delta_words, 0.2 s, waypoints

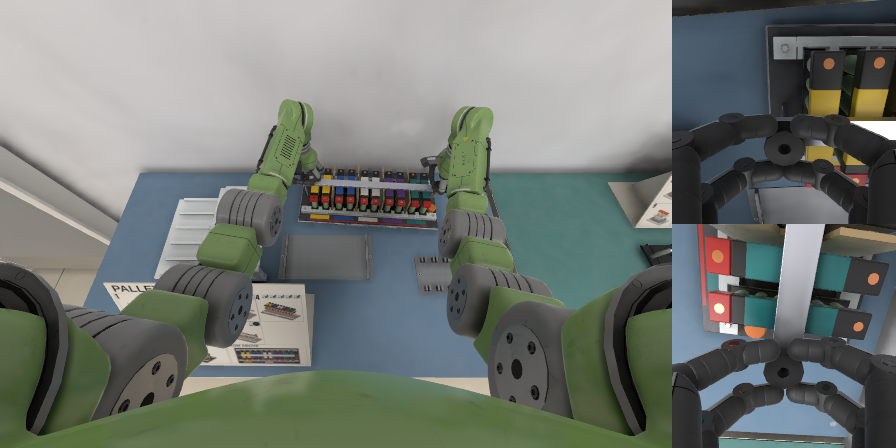R 329 716 515, 1 100 -1, -9 1 100, 5, tips 19 -10 131, 18 11 131, -18 9 131, -18 -8 130. L -103 718 542, -1 100 1, 100 1 -9, 8, tips 19 12 130, 18 -13 131, -18 -7 129, -18 7 129. Base. Head 0 62. Camera 819, 0 88 47, 100 0 0

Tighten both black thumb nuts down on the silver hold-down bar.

R left 1 down 1 near 1 cw 28 close 1t500499500i500499499m500500500r500499501 L left 1 down 1 near 1 cw 27 close 8t500498499i500502499m500502499r500498499 B500500500 E501500
